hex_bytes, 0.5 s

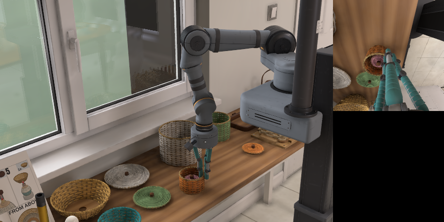R 114 868 1395, 0 100 0, 100 0 -3, 13. Base. Camera 929, -2 39 92, 100 4 0

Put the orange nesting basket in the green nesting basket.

800800800800800800FFA800800800
